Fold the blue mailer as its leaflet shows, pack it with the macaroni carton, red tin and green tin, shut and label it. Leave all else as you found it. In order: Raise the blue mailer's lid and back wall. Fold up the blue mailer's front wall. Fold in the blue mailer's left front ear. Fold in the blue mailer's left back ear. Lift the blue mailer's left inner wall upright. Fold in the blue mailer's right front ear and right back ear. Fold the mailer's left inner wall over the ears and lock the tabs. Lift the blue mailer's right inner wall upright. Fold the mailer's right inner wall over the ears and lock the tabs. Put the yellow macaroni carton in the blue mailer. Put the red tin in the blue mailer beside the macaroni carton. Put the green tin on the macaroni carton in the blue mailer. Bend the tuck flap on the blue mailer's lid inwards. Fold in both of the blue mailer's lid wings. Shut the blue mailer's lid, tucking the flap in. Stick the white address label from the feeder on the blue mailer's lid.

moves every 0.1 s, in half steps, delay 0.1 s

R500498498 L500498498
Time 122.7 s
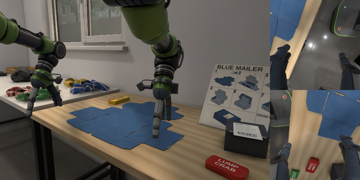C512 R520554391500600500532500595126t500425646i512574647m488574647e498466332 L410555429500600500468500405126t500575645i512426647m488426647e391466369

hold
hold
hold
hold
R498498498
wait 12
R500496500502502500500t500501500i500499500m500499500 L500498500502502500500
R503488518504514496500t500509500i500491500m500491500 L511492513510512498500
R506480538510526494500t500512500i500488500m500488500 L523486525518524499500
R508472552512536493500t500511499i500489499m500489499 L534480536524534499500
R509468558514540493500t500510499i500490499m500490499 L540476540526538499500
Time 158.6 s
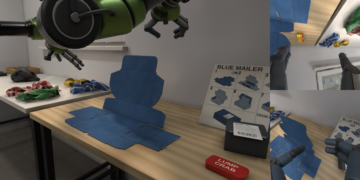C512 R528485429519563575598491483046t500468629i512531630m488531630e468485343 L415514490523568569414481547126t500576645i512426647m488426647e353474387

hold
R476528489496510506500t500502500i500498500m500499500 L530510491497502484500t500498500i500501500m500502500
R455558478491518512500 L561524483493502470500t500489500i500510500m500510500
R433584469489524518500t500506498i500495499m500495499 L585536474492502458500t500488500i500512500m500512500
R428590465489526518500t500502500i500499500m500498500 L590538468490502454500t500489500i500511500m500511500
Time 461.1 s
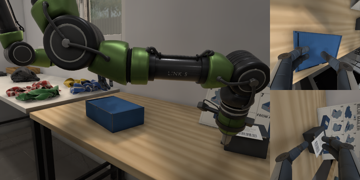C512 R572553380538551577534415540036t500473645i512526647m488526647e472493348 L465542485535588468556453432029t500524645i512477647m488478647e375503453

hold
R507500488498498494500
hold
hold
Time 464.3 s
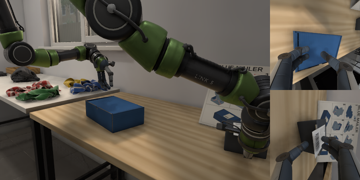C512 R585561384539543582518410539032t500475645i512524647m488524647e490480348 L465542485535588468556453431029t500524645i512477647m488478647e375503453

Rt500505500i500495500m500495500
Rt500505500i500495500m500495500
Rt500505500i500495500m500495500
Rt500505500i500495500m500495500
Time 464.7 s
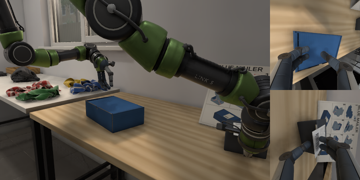C512 R585561384539543582518410539020t500481645i512518647m488518647e490480348 L465542485535588468556453431029t500524645i512477647m488478647e375503453

Rt500505500i500495500m500495500
Rt500505500i500495500m500495500
Rt500505500i500495500m500495500
Rt500505500i500495500m500495500
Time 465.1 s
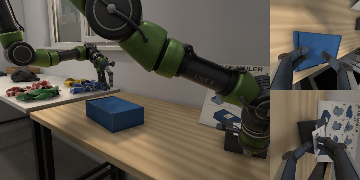C512 R585561384539543582518410539010t500486645i512513647m488513647e490480348 L465542485535588468556453431029t500524645i512477647m488478647e375503453

Rt500505500i500500499m500499500
Rt500505500i500501499m500500499
Rt500501499i500497499m500497499
Rt500503498i500494499m500494498
Rt500504497i500492498m500492498
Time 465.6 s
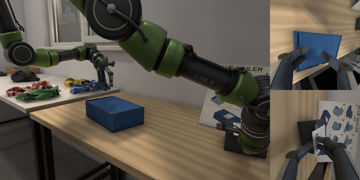C512 R585561384539543582518410539002t500493645i512512646m488512647e490480348 L465542485535588468556453431029t500524645i512477647m488478647e375503453

hold
Ri500494498m500494498
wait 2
R494486498
R492472496
R492454492
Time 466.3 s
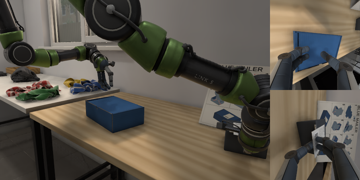C512 R585560384539542582518409538000t500493644i512510646m488510647e490481348 L465542485535588468556453431029t500524645i512477647m488478647e375503453

R489440485
R489420483
R487410483
R489402483
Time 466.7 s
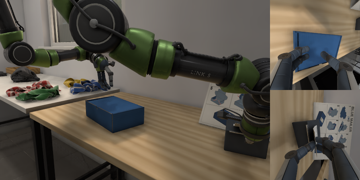C512 R584550382539543581518410539000t500494644i512508646m488508646e483486347 L465542485535588468556453431029t500524645i512477647m488478647e374503453

R489406483
R493432488
R494462492
hold
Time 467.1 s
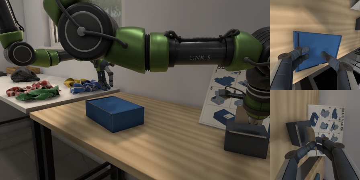C512 R583536379539543581518410539000t500494644i512508646m488508646e478490347 L465542485535588468556453431029t500524645i512477647m488478647e375503453

hold
hold
R463496526502504500500
R428496553500508500500
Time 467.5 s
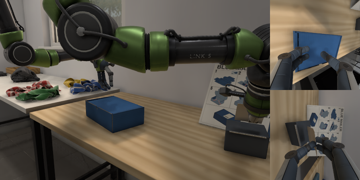C512 R582536379539543582518410539000t500494644i512508646m488508646e478490346 L465542485535588468556453431029t500524645i512477647m488478647e375503453

R395496575500510500500
R386492581500512500500
R384492581502512500500
R386494579502512500500
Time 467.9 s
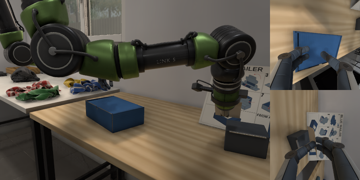C512 R569535389543543579520410538000t500494644i512508646m488508646e462498350 L465542485535588468556453431029t500524645i512477647m488478647e375503453

R388496579502512500500
R390496579500512498500
R388494579500512498500
R388494579500512500500
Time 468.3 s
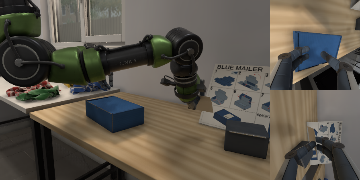C512 R549535403550543575523410536000t500494644i512508646m488508646e442504353 L465542485535588468556453431029t500524645i512477647m488478647e375503453

R388494579502512500500
R388494579502512500500
R388494579502512500500
R388494579502512500500
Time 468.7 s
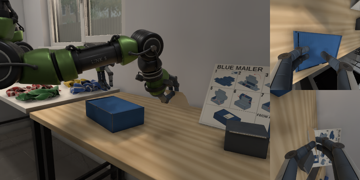C512 R530534417555543571526410534000t500494644i512508646m488508646e426505350 L465542485535588468556453431029t500524645i512477647m488478647e375503453

R388496579500512500500
R388496579500512500500
R388496577500512500500
R390494577502512500500
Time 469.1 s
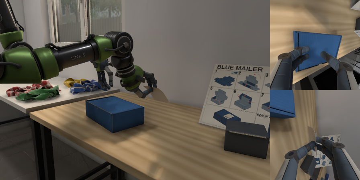C512 R512533430561543567529410532000t500494644i512508646m488508646e418505344 L465542485535588468556453431029t500524645i512477647m488478647e375503454

R390494577502512500500
R390494579502512500500
R390496579500512500500
R388496579500512500500
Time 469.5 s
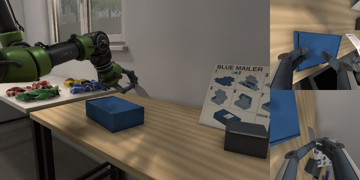C512 R494532443566543562531409529000t500494644i512508646m488508646e419504339 L465542485535588468556453431029t500524645i512477647m488478647e375503454

R388494579500510500500
R395494575502510500500t500502500
R424496553
R459498528
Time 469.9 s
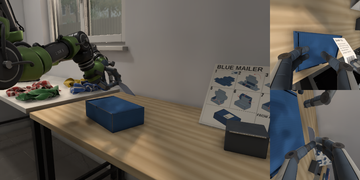C512 R476532456570542558532409527000t500494644i512508646m488508646e425505344 L465542485535588468556453431029t500524645i512477647m488478647e375503454

hold
R498498500500500500500
hold
hold
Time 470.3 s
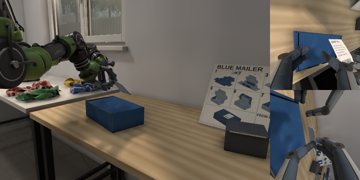C512 R473532458570542557533409527000t500494644i512508646m488508646e426505346 L465542485535588468556453431029t500524645i512477647m488478647e375503454

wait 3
R500500496
R500502496
hold
R500500498
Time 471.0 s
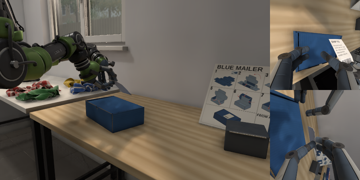C512 R473532458570542557533409527000t500494644i512508646m488508646e426505346 L465542485535588468556453432029t500524645i512477647m488478647e375503454

hold
hold
R496516496
R494532494
R490546492
